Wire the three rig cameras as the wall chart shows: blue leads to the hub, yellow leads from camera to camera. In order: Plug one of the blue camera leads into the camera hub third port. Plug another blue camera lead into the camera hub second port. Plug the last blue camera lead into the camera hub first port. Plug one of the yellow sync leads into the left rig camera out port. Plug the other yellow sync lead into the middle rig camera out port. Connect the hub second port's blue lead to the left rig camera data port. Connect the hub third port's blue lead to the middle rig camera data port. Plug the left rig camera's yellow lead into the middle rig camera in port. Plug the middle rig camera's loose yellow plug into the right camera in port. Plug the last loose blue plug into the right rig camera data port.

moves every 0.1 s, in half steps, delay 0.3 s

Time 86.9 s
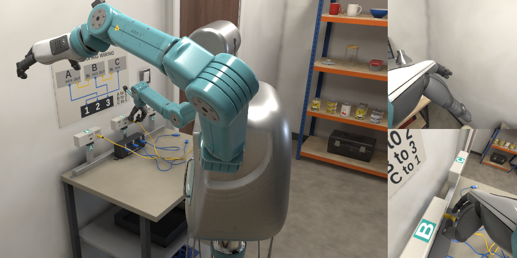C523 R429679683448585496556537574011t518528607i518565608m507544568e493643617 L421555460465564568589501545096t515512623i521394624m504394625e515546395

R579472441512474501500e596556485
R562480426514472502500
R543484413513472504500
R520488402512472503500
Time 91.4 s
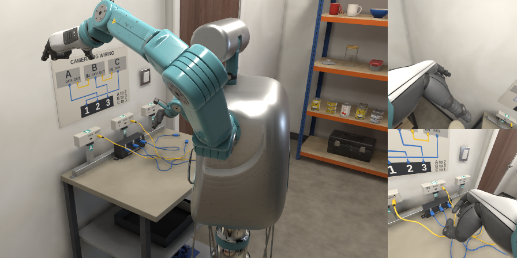C523 R462664639443582499499500600010t518530607i517565608m507544574e545670611 L421555497477564573596501529072t515512623i515394624m506456574e504546413

B485447423
B486448425
B487451429
B488455435
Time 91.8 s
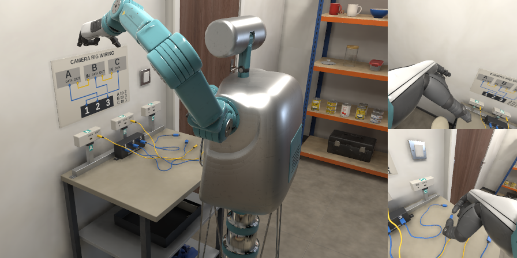C523 R503665674444582511521501598010t518530607i517565608m507544574e576670628 L431555546494564576600501507072t515512623i515394624m506456574e493546445

B489460443
B491466452
B494474462
B496482474
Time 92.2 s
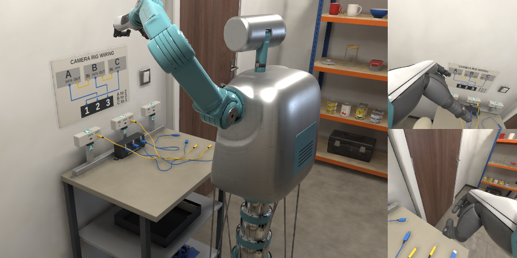C523 R547665698448582523541501591010t518530607i517565608m507544574e610670638 L450555587510564576599501486072t515512623i515394624m506456574e490546476

B498490486
B501496493
B506494489
B511487478
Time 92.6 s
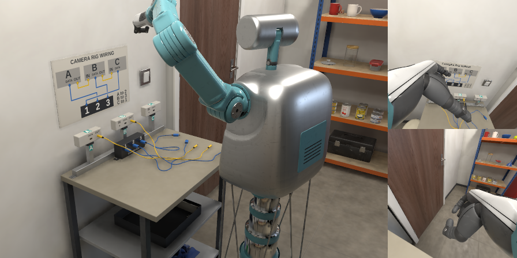C523 R570665706450582528550501587010t518530607i517565608m507544574e630670640 L462555606517564575597501476072t515512623i515394624m506456574e491546494

B516479465
B521471453
B525465444
B529461436
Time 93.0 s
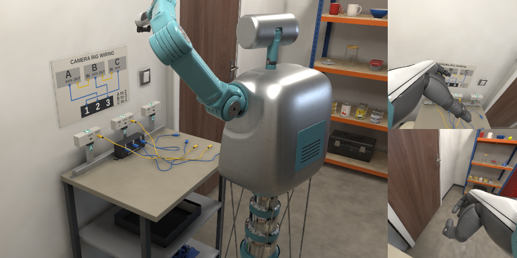C523 R577664710452582531554500584010t518530607i517565608m507544574e634670642 L464555616521564574596501471072t515512623i515394624m506456574e489546501

B531457430
B532454425
B533453423
B533453423
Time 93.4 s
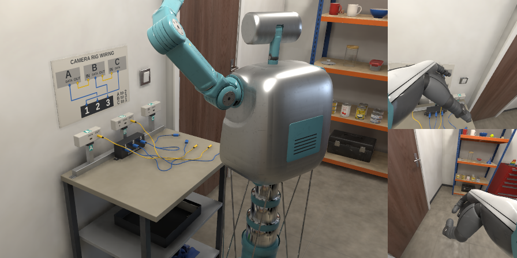C523 R607664728458582539568500573010t518530607i517565608m507544574e649670649 L479555655534564569589501455072t515512623i515394624m506456574e483546534

B532454425
B531457429
B529461435
B525466442
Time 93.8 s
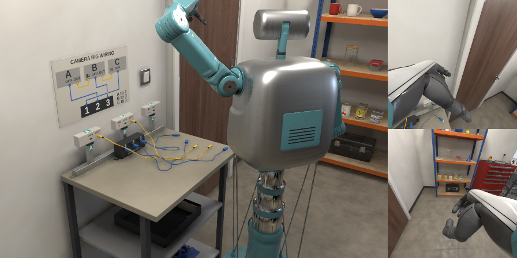C523 R650665742468582547583501555010t518530607i517565608m507544574e672670655 L508555700549564559576501435072t515512623i515394624m506456574e484546582

B521471452
B517477462
B512485474
B506492486
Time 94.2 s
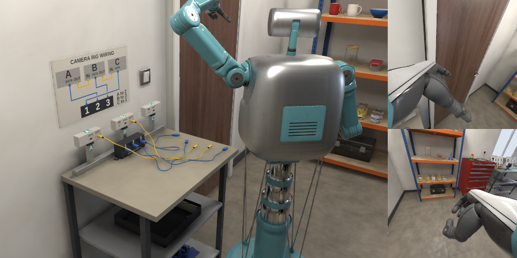C523 R686665746478582552592501538010t518530607i517565608m507544574e692670656 L540555732559564549563501422072t515512623i515394624m506456574e494546622

hold
hold
hold
hold
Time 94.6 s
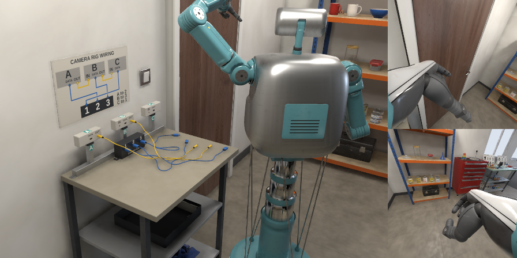C523 R700665745481582554595501532010t518530607i517565608m507544574e701670655 L552555741562564545557501418072t515512623i515394624m506456574e500546638

hold
hold
hold
hold
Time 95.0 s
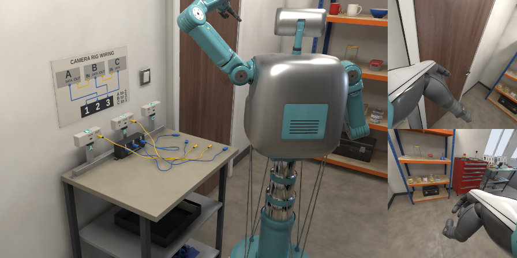C523 R699665745481582554595501532010t518530607i517565608m507544574e701670655 L552555741562564545557501418072t515512623i515394624m506456574e500546638

hold
hold
L496504501
L489510503
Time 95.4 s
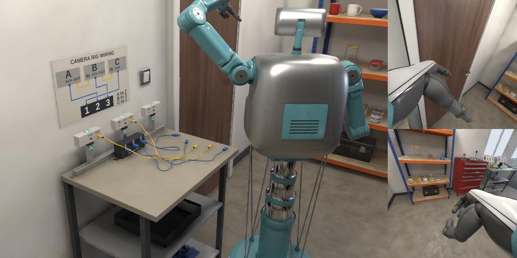C523 R699665745481582554595501532010t518530607i517565608m507544574e701670655 L552555741562564545557501418072t515512623i515394624m506456574e500546638

L480516505
L471522506499500502500e475526507
L462530508e468536512
L457542513498500501500e463544512
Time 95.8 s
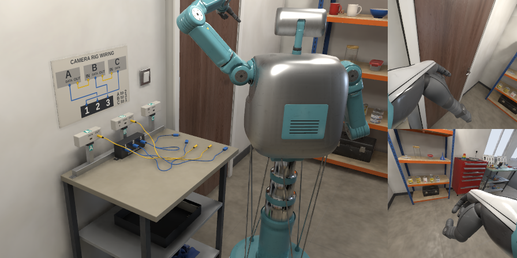C523 R699665745481582554595501532010t518530607i517565608m507544574e701670655 L550557741562564545557501418072t515512623i515394624m506456574e500547638

L451552513498500501500e461550512
L447558512e460560509
L443568511499500504500e458568509
L440578512e458578509
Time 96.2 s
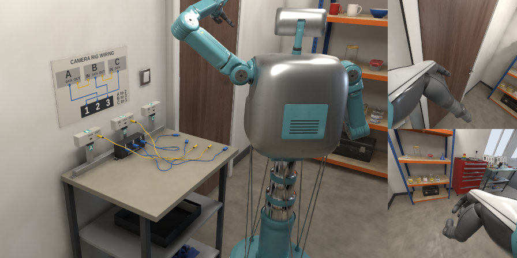C523 R699665745481582554595501532010t518530607i517565608m507544574e701670655 L542564743562565544557501418072t515512623i515394624m506456574e494554640

L441588510497498503500e460588508
L443598509e465598507
L446604506497498503500e470604502
L449610502497498503500e477610500
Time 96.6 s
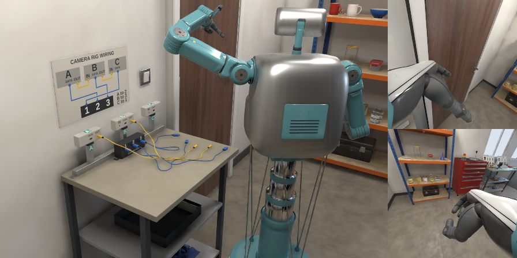C523 R699664745481582554595501532010t518530607i517565608m507544574e701670655 L530579746561567544557502418072t515512623i515394624m506456574e485568642

L455618498497496503500
L460622493497494503500
L468624489497494503500
L473622484497492503500
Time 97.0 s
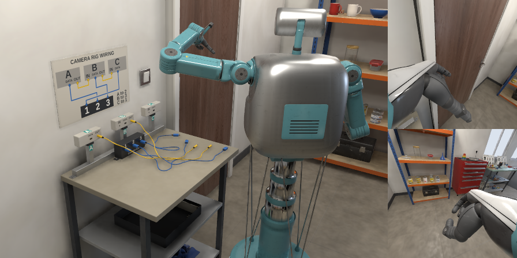C523 R699664745481582554595501532010t518530607i517565608m507544574e701670656 L519601746559569543558501419072t515512623i515394624m506456574e478590642

L476616481498490501500e529620473
L479608478499486502500e538618467
L477598477501482502500e549614466
L474588474501476502500e560606465
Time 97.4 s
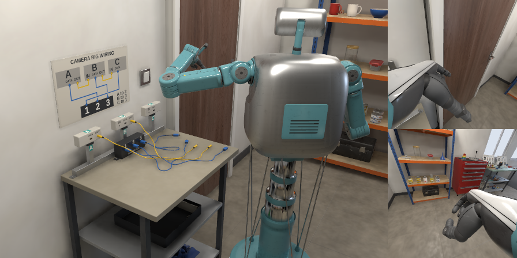C523 R699665745481582554595501532010t518530607i517565608m507544574e701670655 L512627744555570545563501422072t515512623i515394624m506456574e479616638

L471578471501474502500e569596463
L468574466501470504500e575588463
L467570462499468504500e579580464
L468566458498466501500e582570467
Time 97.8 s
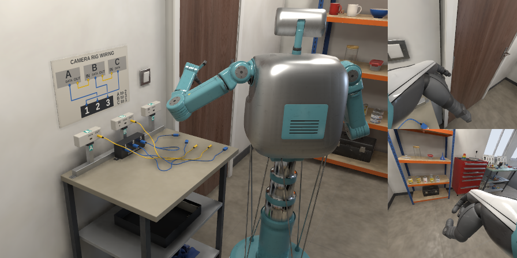C523 R699664745481582554595501532010t518530607i517565608m507544574e701670656 L507647739547571553573502432072t515512623i515394624m506456574e489640631

L470562452496466501500e583560470
L473560449493466502500e585552472
L478558446491468502500e584542474
L482554447489470501500e581534477
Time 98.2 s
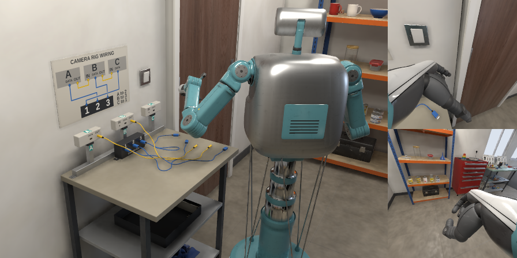C523 R699665745481582554595501532010t518530607i517565608m507544574e701670655 L499661731533572562587503450072t515512623i515394624m506456574e505657623

L484550446489472501500e574528479
L488544447489474501500e568522482
L493538452489478501500e562516486
L494532457490480499500e555510491
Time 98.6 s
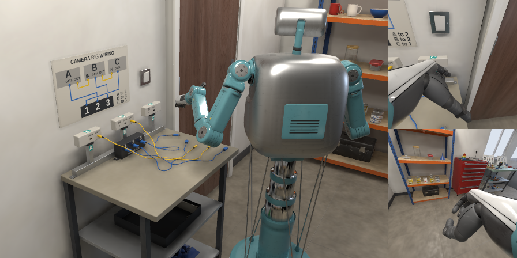C523 R699664745481582554595501532010t518530607i517565608m507544574e701670655 L494673720518576563596501471072t515512623i515394624m506456574e523666617

L496526462492484500500e544508492
L499520468494486500500e535506493
L500516479496490501500e526504495
L499510487496494501500e515500498
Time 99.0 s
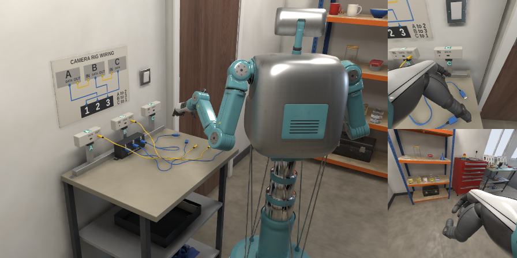C523 R699664745481582554595501532010t518530607i517565608m507544574e701670655 L492681710508580559599500486072t515512623i515394624m506456574e536670614

Le506500500
L501502498
hold
hold
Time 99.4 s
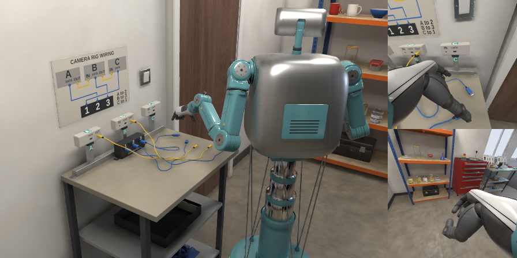C523 R699664745481582554595501532010t518530607i517565608m507544574e701670655 L492683705504582557600500492072t515512623i515394624m506456574e542670613

L505514491t500499500i500501500e495492480
L507530481t500494502i500506502e493482459
L513548470t500489501i500511501e492470440
L517560463t500485501i500515501e494464434
L518568457i500511500e496460434
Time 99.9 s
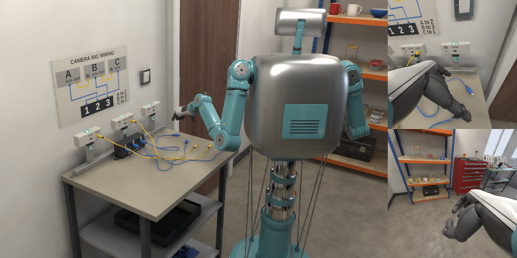C523 R699665745481582554595501532010t518530607i517565608m507544574e701670655 L492685705504582557600500492071t515512623i515395624m506456574e542670611

L518566459501502498500t500490500i500510500e495462445
L513552468t500489500i500512500e491470460
L508536477t500488500i500511500e486478475
L505518489t500490500i500511500e489488487
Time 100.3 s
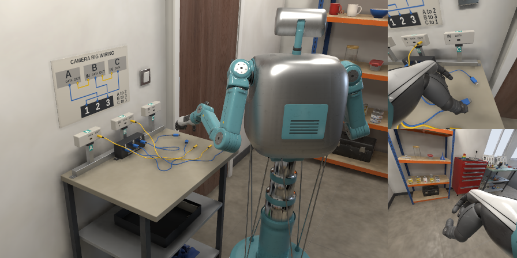C523 R699665745481582554595501532010t518530607i517565608m507544574e701670655 L495696698504582557600500492048t515497625i516411626m506456574e541663598

Lt500491500i500510500e497496497
Lt500491500i500506500
Lt500499499i500504499
Lt501489497i501515496m500500498
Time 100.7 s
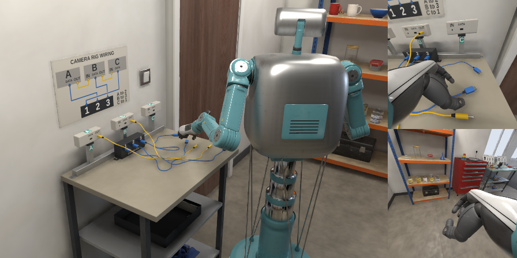C523 R699665745481582554595501532010t518530607i517565608m507544574e701670655 L497704692505582557600500492029t515484625i516424626m506456574e539658592

Lt500497500i499502500m500500501
Lt501490498i501507498m500500499
Lt499503501i499495501m500500501
Lt499503501i499495501
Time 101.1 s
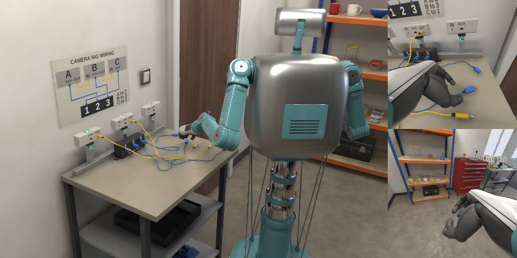C523 R699664745481582554595501532010t518530607i517565608m507544574e701670655 L497704692505582557600500492016t515476624i516434624m506456573e539658592

hold
hold
hold
L499504512
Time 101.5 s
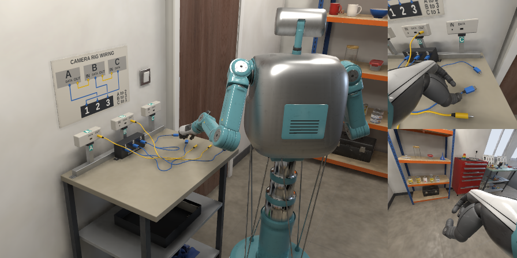C523 R699665745481582554595501532010t518530607i517565608m507544574e701670655 L497704692505582557600500492013t515473624i516434625m506457574e539658592

L498508529500502500500
L496514545500504500500
L494520550e482524543
L495536540500502500500e491522539
L499548527e502520530
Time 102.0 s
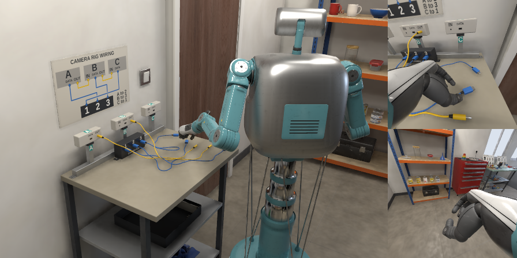C523 R699665745481582554595501532010t518530607i517565608m507544574e701670655 L497705695505582557600500491016t515475624i515432625m506457574e538660595

L501538513
L501520504
hold
L499506498500500500500
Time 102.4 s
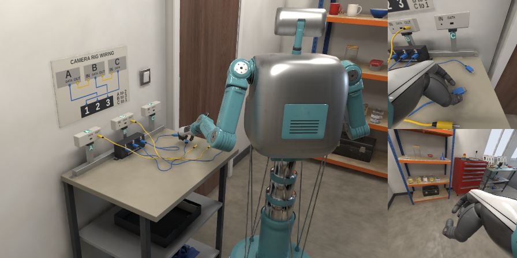C523 R699665745481582554595501532010t518530607i517565608m507544574e701670655 L496712704507582557599500489016t515475624i515432625m506457574e536665603

hold
hold
Lt499496500i500502500
Lt499494500i500504500
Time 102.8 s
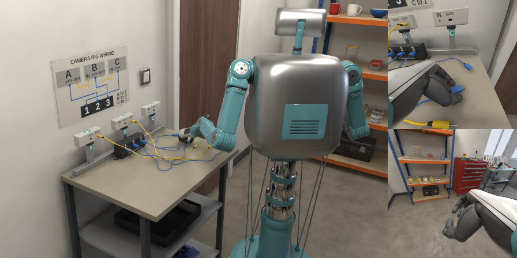C523 R699664745481582554595501532010t518530607i517565608m507544574e701670656 L496714704507582558599500489016t516475624i515432625m506457574e537665604

hold
Lt499494500i500505500
Lt499495500i500505500
Lt498495500i500505500
Lt498494500i500505500
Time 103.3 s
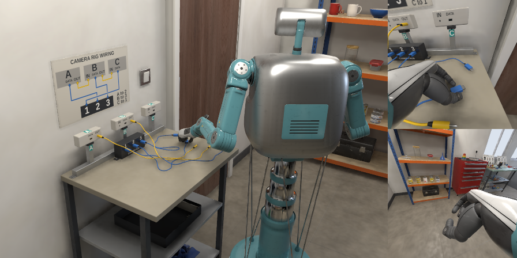C523 R699665745481582554595501532010t518530607i517565608m507544574e701670656 L496714704507581558599500489011t517471625i516434625m506457574e536665604

Lt498498499i500502499
Lt500486495i502513495m500500499
Lt501474489i504525489m500500497
Lt502466484i506531485
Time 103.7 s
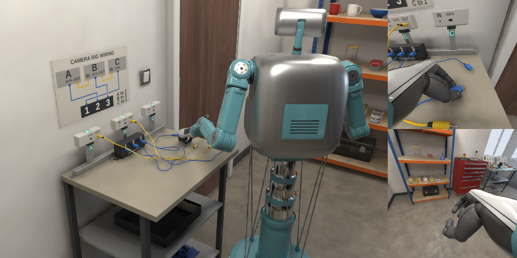C523 R699665745481582554595501532010t518530607i517565608m507544574e701670656 L496714704506581558599500489005t517467625i516438626m506457574e537665604

Lt502468485m500500497
Lm500500497
Lm500500497
Lm500500497
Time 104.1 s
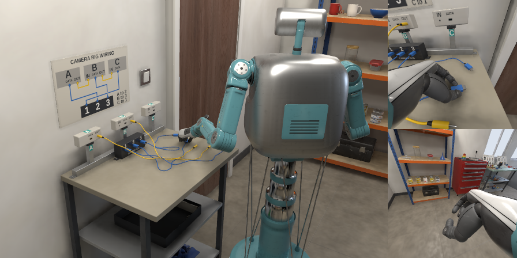C523 R699665745481582554595501532010t518530607i517565608m507544574e701670656 L496714704507581558599500489002t517465624i520440625m506457571e537665604

hold
L497492497m500500497
L488472497
L478442496500496500500t502472487i505528487m500500497
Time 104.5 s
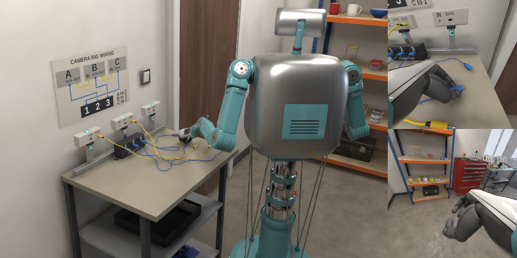C523 R699665745481582554595501532010t518530607i517565608m507544574e701670656 L496714704506581558599500489002t517465624i516440625m506456567e537665604

L468418489500486500500t501479491i504521491m500500497e475488493
L455412475500478500500t500486495i502514495
L444420457500474500500t501484494i502516494m500499499
L435436442498474499500t502481493i503519493
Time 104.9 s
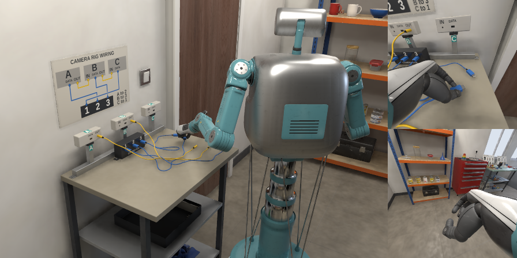C523 R699664745481582554595501532010t518530607i517565608m507544574e701670656 L493706703505582558600500491002t517465624i516439625m506456564e534664603

L430454430498472501500t502478491i504523491e491478473
L428468425499472502500t502479492i503522491e496478470
L429474422500472500500t501486495i498515494m500499499e500478471
L429478420498472499500t504486496i496515494m500499500e501482473
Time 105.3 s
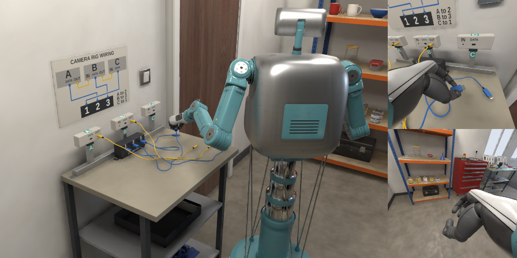C523 R699664745481582554595501532010t518530607i517565608m507544574e701670656 L481691694495582557600499510003t517465624i518439625m506455563e531661600

L429478420498472499500e498482477
L427480419500472500500i502514495e497482481
L427478419499472502500e494482484
L429478420498472501500
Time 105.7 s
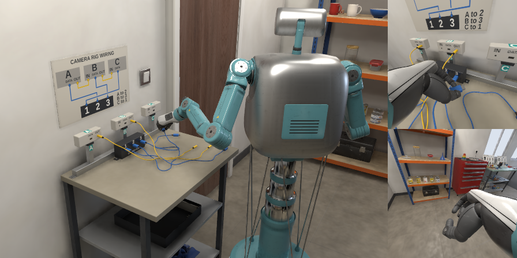C523 R699665745481582554595501532010t518530607i517565608m507544574e701670655 L465685677484582554596499529004t517466624i516439625m506455562e530656594

L429478422498472499500
L429478422500472500500
L427478421499474502500e481484495
L427478419498472501500e474482495
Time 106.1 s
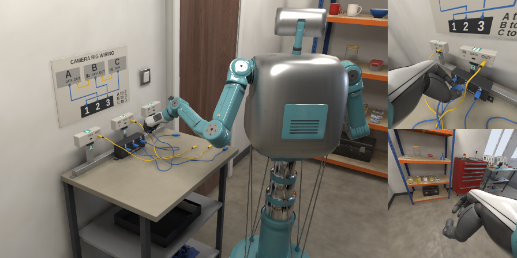C523 R699665745481582554595501532010t518530607i517565608m507544574e701670655 L450681660473583550588500548004t518465624i515439625m506454562e529653590

L427478419498472501500e471484500
L429478422498472499500t500486495e470486504
L426480423500472500500t500482493i503518493e464484509
L421486428499472502500t500479492i504521492e458484515
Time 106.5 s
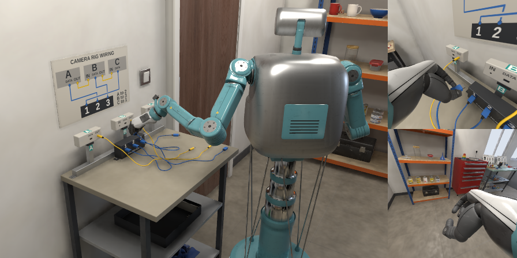C523 R699665745481582554595501532010t518530607i517565608m507544574e701670655 L434676643464583543577500564004t518465624i515439625m506454562e525649589

L415496432498472501500t500482493i503518493e452486524
L408508449498474501500t500479492i503521492e442486536
L401522474498480501500t501476490i504524490
L416524495499486502500t501473488i505527488
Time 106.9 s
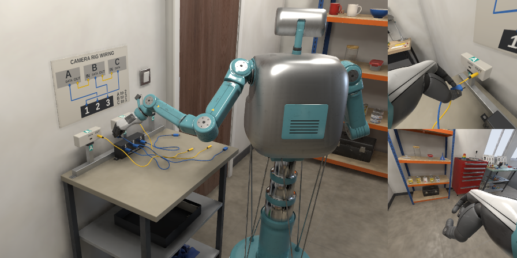C523 R699664745481582554595501532010t518530607i517565608m507544574e701670655 L418673627456583535563500578003t518465624i516439625m506454562e517646591

L448514506t501470486i506530485
L477504508t501469485i506531484
Lt501472487i506529486
Lt500480492i504522491m500500499
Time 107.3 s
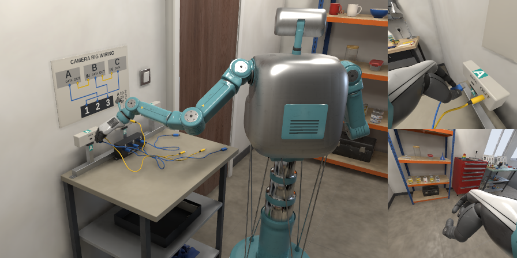C523 R699665745481582554595501532010t518530607i517565608m507544574e701670655 L399677622452583529552500585003t518465624i516439625m506454562e504643600

Lt499487496i503515495
hold
Lt500486495m500500501
Li501515495
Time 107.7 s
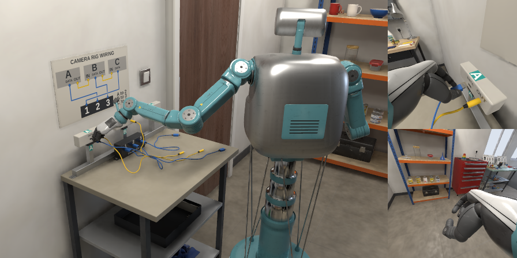C523 R699665745481582554595501532010t518530607i517565608m507544574e701670655 L398677623452583529552500585003t518465624i518439625m506454562e502643603

hold
hold
hold
hold
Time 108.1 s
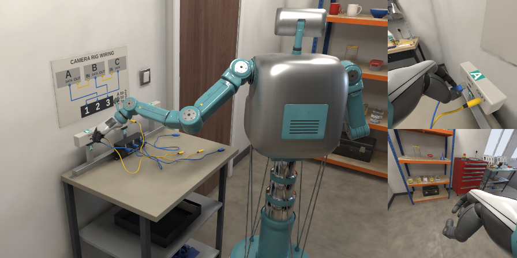C523 R699665745481582554595501532010t518530607i517565608m507544574e701670655 L398677623452583529552501585004t517466624i516439625m506454562e502643603

hold
hold
hold
hold
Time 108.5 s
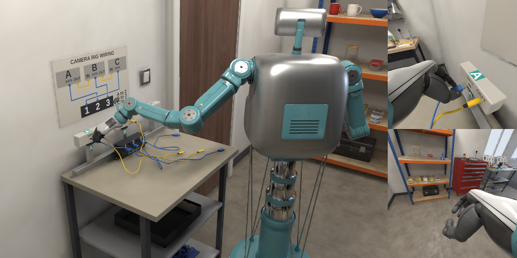C523 R699665745481582554595501532010t518530607i517565608m507544574e701670655 L398677623452583529552501585004t517466624i516439625m506454562e502643603

hold
hold
hold
hold
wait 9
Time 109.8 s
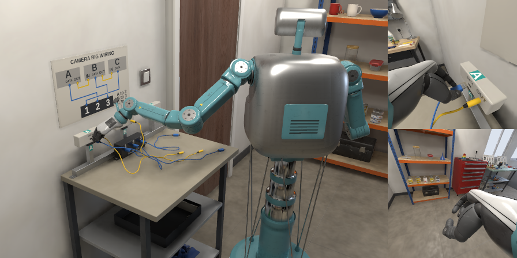C523 R699665745481582554595501532010t518530607i517565608m507544574e701670655 L398677623452583529552501585004t517465624i516439625m506454562e502643603

hold
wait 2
L492502506497502495500
L486500513496502493500
L486500513498502493500
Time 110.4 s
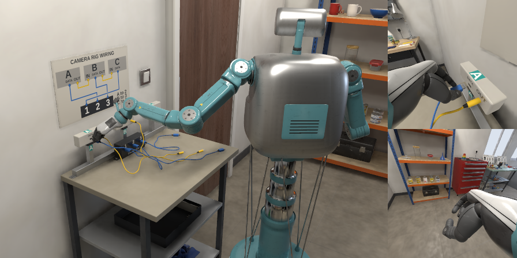C523 R699665745481582554595501532010t518530607i517565608m507544574e701670655 L398677623452583529552501585004t517465624i516439625m506454562e502643603

L492500508
L493498504500498500500
L493498504t502486495
L493500504500496500500
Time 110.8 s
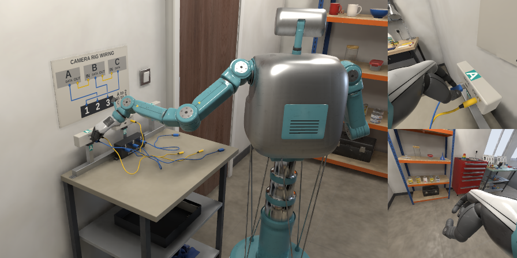C523 R699665745481582554595501532010t518530607i517565608m507544574e701670655 L396677625455585528553500585004t517465624i516439625m506454562e499641605

L492500506500494500500
Lt502484495i502517494
Lt502481493i503520492
Lt503478491i504523490
